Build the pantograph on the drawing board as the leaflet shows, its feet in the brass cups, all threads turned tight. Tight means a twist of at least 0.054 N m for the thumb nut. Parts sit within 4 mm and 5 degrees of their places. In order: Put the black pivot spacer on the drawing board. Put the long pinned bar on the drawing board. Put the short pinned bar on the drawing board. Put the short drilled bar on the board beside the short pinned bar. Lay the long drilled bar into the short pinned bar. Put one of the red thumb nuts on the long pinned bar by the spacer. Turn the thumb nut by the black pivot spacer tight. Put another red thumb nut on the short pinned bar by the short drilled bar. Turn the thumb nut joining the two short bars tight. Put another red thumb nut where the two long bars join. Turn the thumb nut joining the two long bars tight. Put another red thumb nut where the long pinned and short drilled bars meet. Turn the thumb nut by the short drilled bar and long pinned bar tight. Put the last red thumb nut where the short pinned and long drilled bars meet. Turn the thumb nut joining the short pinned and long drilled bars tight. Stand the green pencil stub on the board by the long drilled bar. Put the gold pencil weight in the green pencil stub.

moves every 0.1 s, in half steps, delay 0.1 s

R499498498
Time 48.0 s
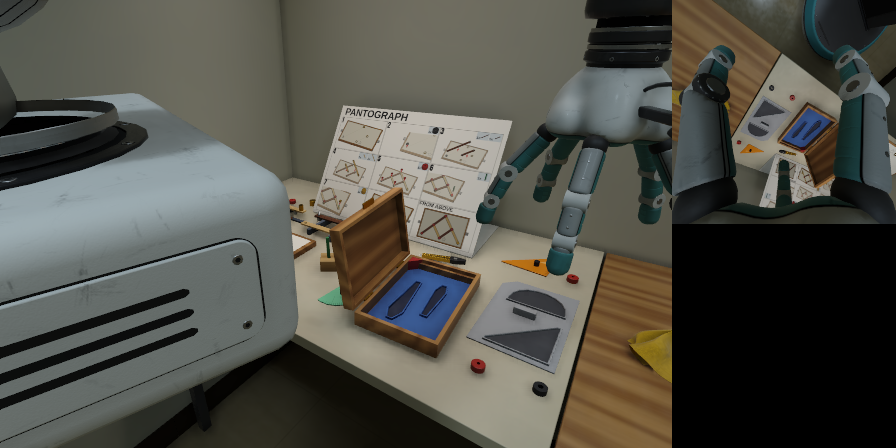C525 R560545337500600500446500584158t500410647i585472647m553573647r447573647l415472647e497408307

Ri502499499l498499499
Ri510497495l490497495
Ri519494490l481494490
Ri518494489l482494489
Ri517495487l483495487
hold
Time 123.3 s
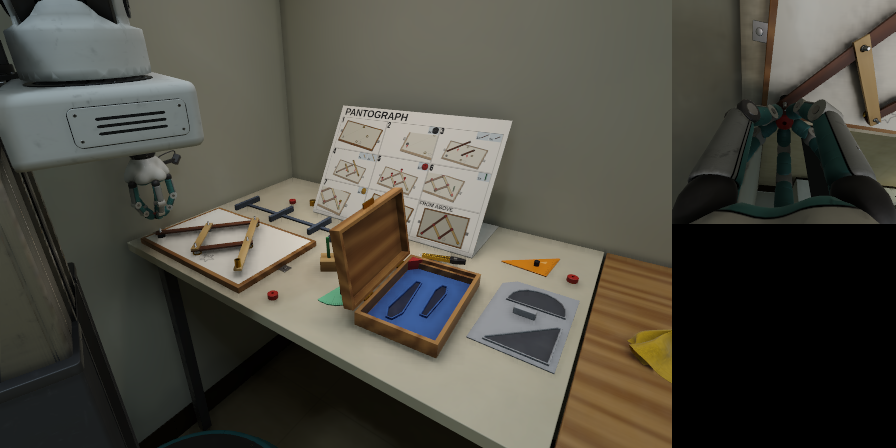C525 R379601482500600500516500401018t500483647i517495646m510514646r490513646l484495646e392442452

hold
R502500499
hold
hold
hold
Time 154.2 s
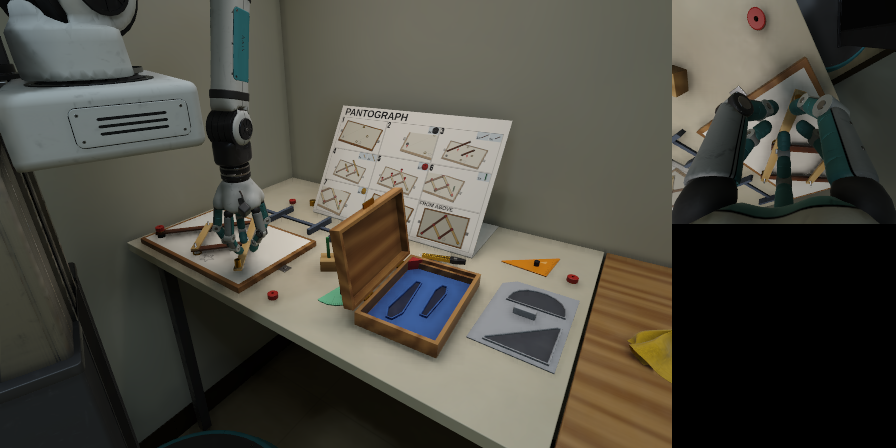C525 R448602435499600500415499552033t500476646i523492647m514520647r486520646l477492646e452438448

R561510415499454498500
R555522420500462500500
R541538437499472498500
R525550459500482497500
R510548480
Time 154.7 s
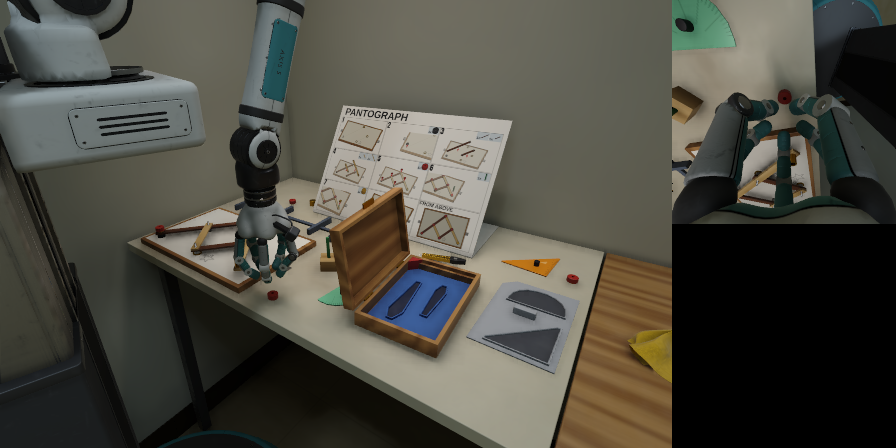C525 R463608416499600500402499520033t500476646i523492647m514520647r486520646l477492646e480445432

R504534492
R500518497
hold
R499500498500498500500
hold
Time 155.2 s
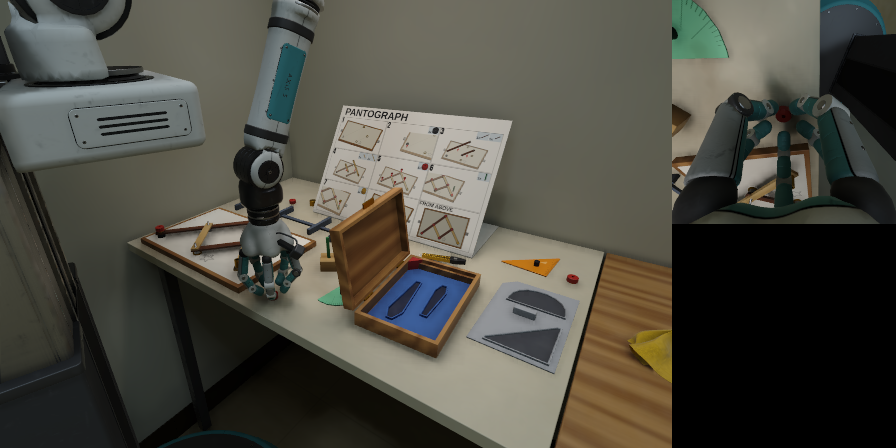C525 R464615415500600500402500518033t500476646i523492647m514520647r486520646l477492646e486454431

R500498497500500500500
R500502497
R500508497
R499514498
R499516498i499500500
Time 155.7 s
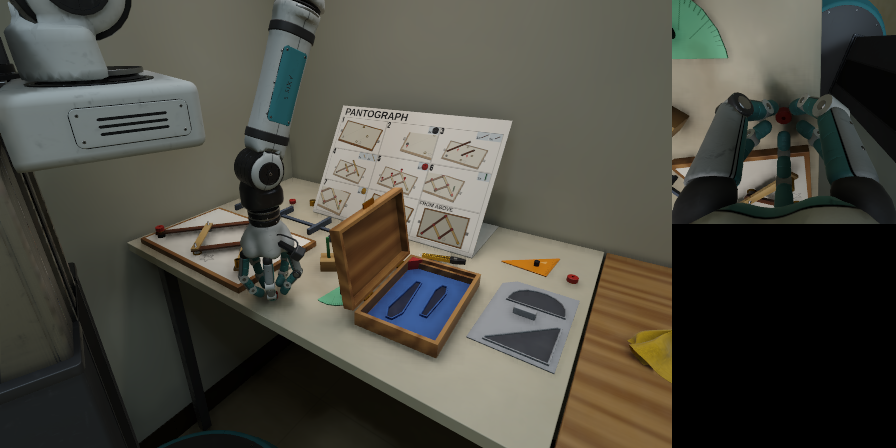C525 R464616414500600500402500517033t500476646i523492647m514520647r486520646l477492646e486455432

R499512498t500504500i496501500m498497500r502497500l503501500
R500506497t500507500i495502500m496494500r504494500l506502500
Rt500507500i495502500m497496500r506492500l509503500
Rt500505500i495502500m497496500r503496500l505502500
R499500498t500504500i494502500m497496500r503496500l505502500
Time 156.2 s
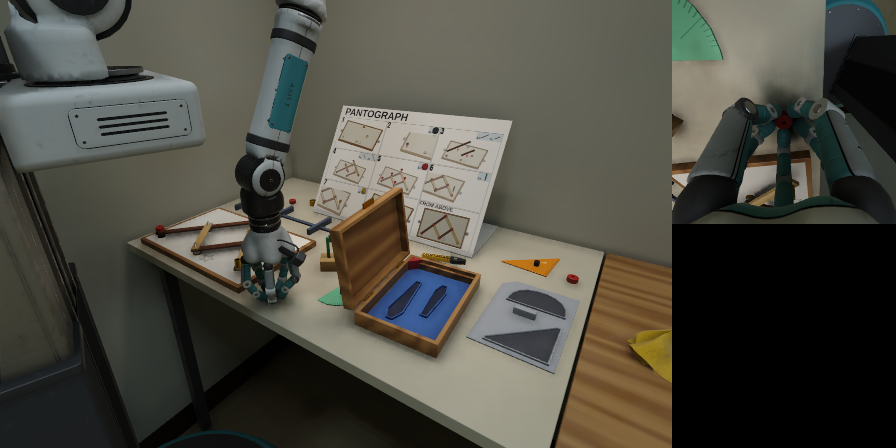C525 R464618414500600500402500517021t500482647i518494647m511515647r490514647l483494647e487458432

Rt500503499i496501498m497496498r502496498l503501498
Rt500504497i494502496m496495496r504494496l506502496
Rt500505496i494502495m496495495r504493495l506502495
Rt500503498i496501498m498497498r503496497l504501498
hold
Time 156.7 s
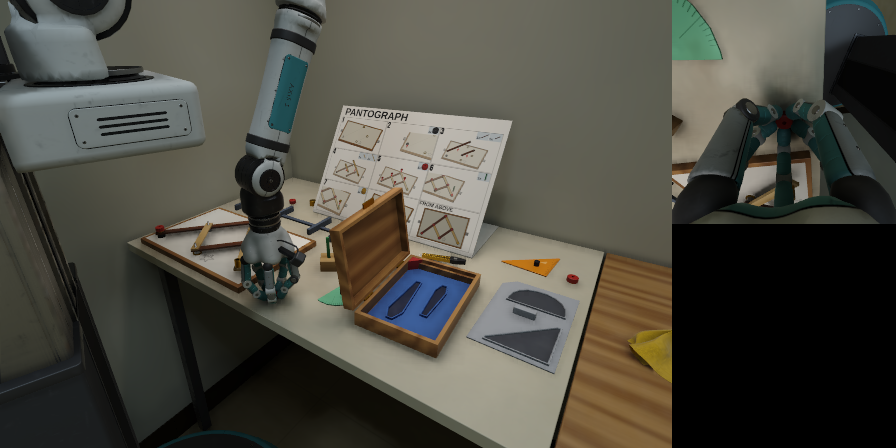C525 R464618415500600500402500517018t500483646i517495646m510514646r490513646l484495646e487459432

Ri496501498
hold
hold
R500490497
R499476498
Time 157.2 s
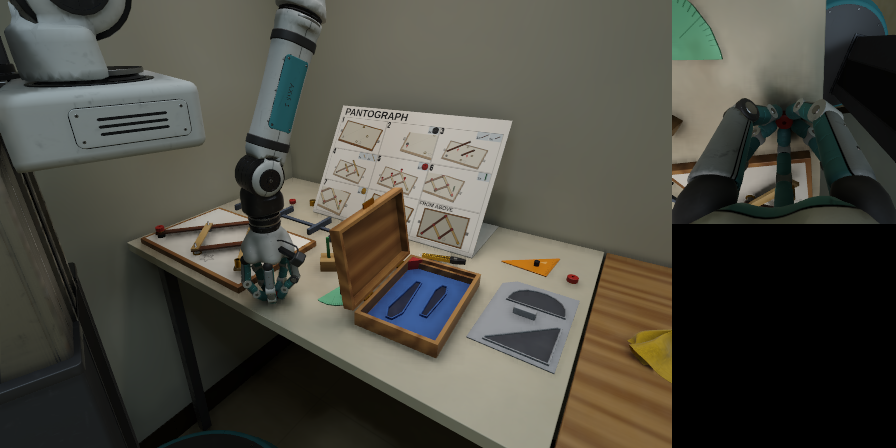C525 R464618415500600500402500517018t500483646i517494646m510514646r490514646l484495646e487459432

R494454509500492500500
R487430527500480500500
R475420551500466500500
R462426573500450500500
R447448586500434500500t500504498i495502497m497496497r503495497l505502497
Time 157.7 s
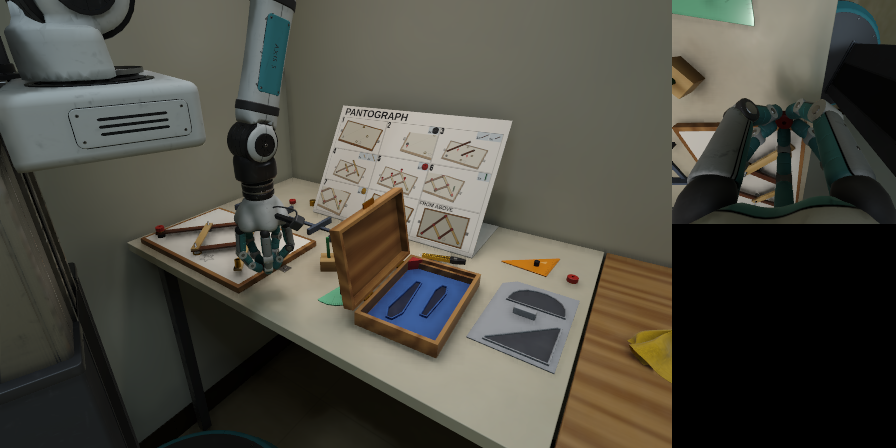C525 R460603423500600500400500498018t500483646i517494646m510514646r490514646l484494646e476442435

R435472590500424500500t500505498i494502497m497495497r503494497
R424490586501418502500t500505497r503494496l506503497
R417498576501418502500
R409500565501418502500
R401500558501418502500
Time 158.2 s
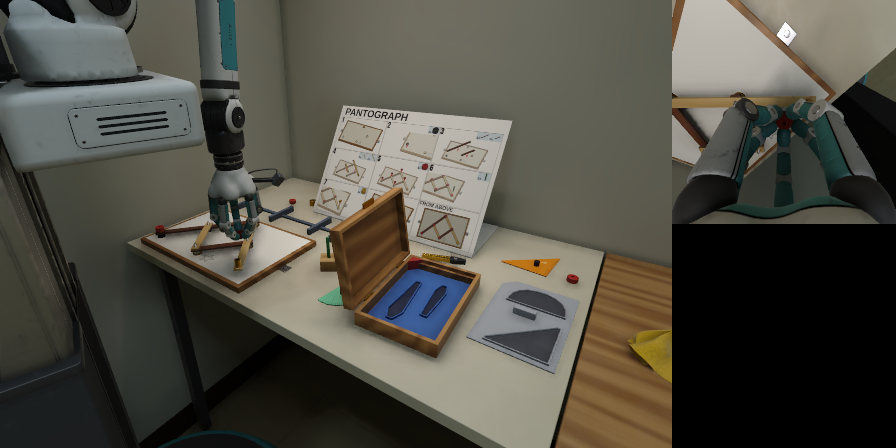C525 R440597446501600500426500433018t500483646i517495646m510514646r490513646l484495646e444433448

R399500548501420502500
R399500535501428502500
R413500524501442502500
R435500513500458500500
R462506506500474500500
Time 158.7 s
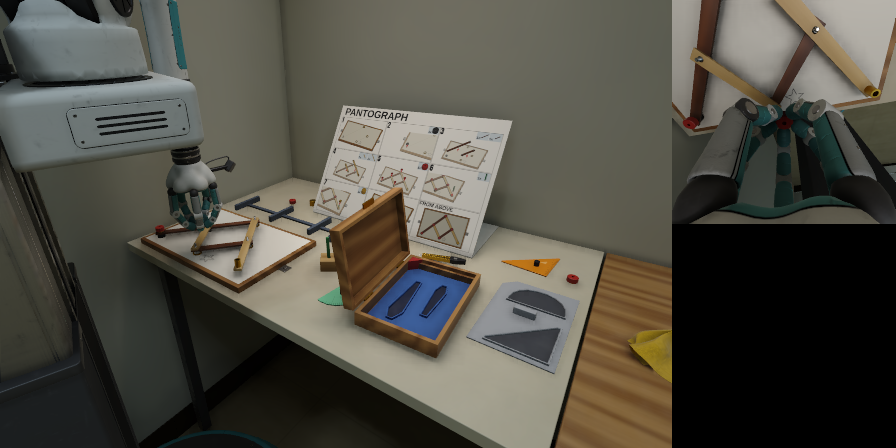C525 R414597456500600500481500402018t500483646i517495646m510514646r490513646l484495646e417433452

R484512502t500504499i495501498m498496498r503495498l505501498
R497512500501498502500t500503499i496501498m498497499r502496498l503501498
R500508500
hold
R500502497m498497498
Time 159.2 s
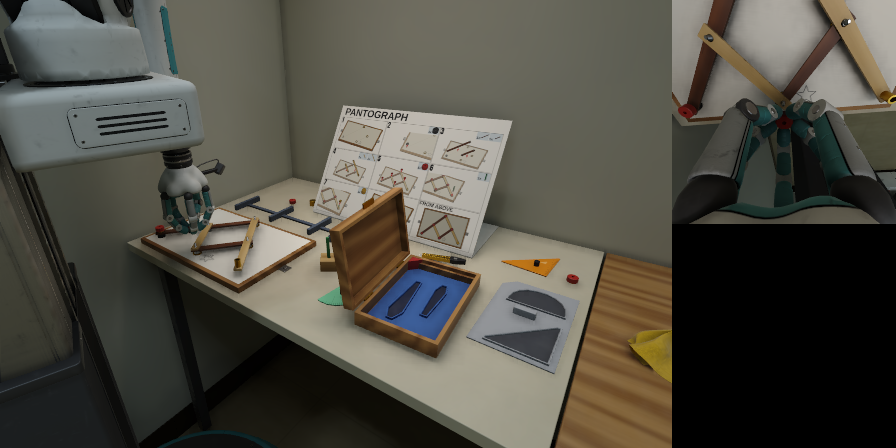C525 R411600457500600500489500401018t500483646i517494646m510514646r490513646l484495646e412435453

hold
hold
hold
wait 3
R500502500t500504498m498496498l505502498
R500504500i495501498r503495498
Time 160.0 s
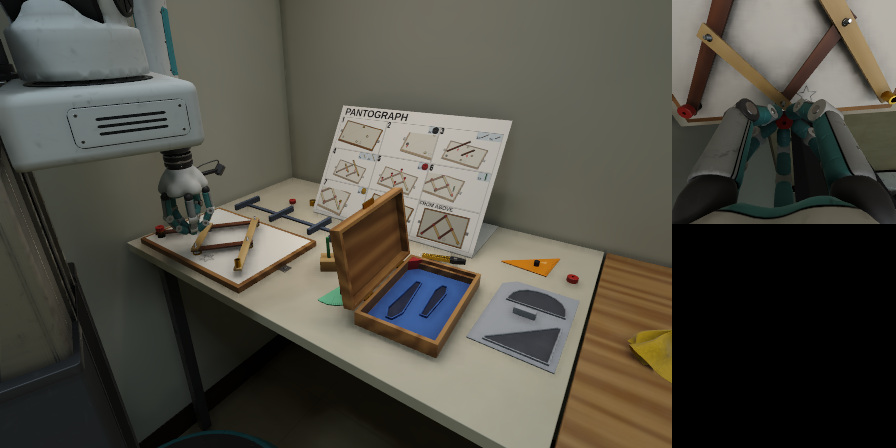C525 R411600457500600500489500401018t500483646i517494646m510514646r490513646l484494646e412436453

R500510500
R499514498t500505498
R499518498
R500520497
R502520499
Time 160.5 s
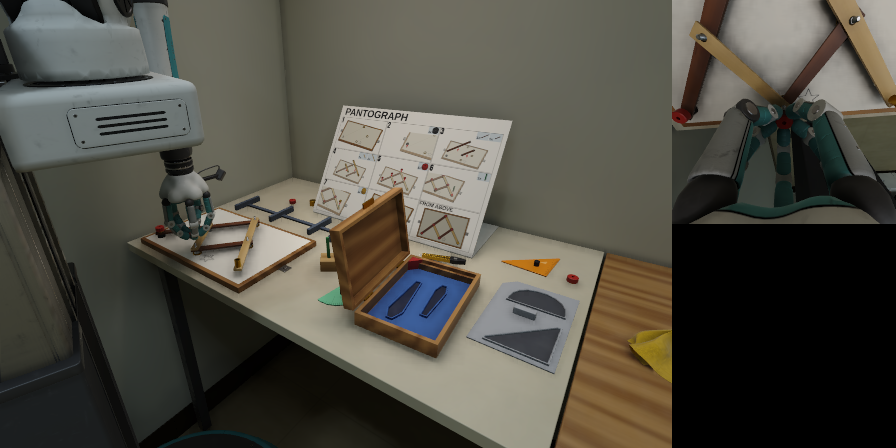C525 R411604457500600500489500401018t500483646i517494646m510514646r490513647l484495646e411439455

R502518499
R500516497
R499512498
R499508498
hold
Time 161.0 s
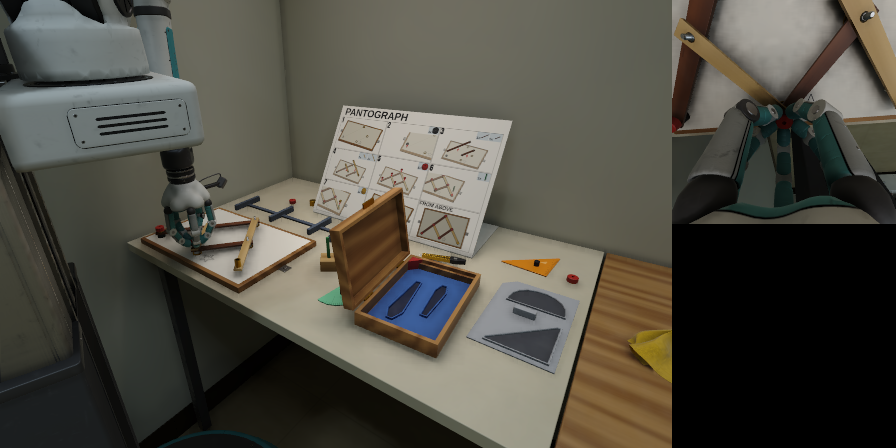C525 R411609457500600500489500401018t500483646i517494646m510514646r490513647l484495646e411444458

R500502497t500505497i495501497r503494497
Ri494502497m497495497r504494496l506502497
Rt500506497i493502497m496494497r504493496
Ri493502496l507502496
R500500497500506500500t500506497r504493496
R500500497500542500500
R502500499500582500500
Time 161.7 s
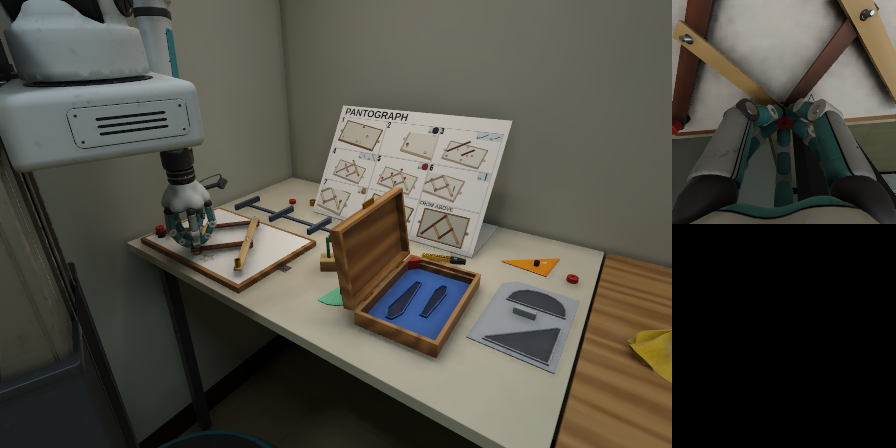C525 R411609457500600500484500401017t500483646i516494646m510514646r490513646l485495646e411444458

R502500499500602500500
R500500497500608500500
R500500497500608500500
R500500497500608500500
R499500498500606500500
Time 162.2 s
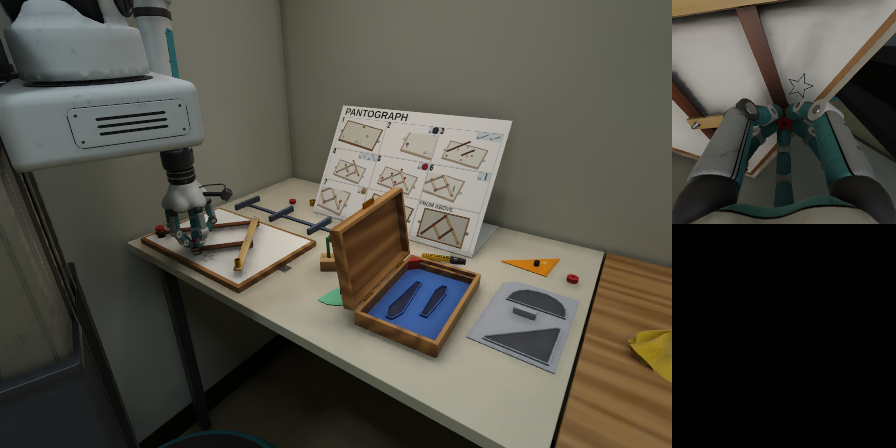C525 R411609457500600500410500456017t500483646i516494646m510514646r490513646l485495646e411444458

R499500498500606500500
R500500497500606500500
R500500497500606500500
R500500497500606500500
R499500498500606500500
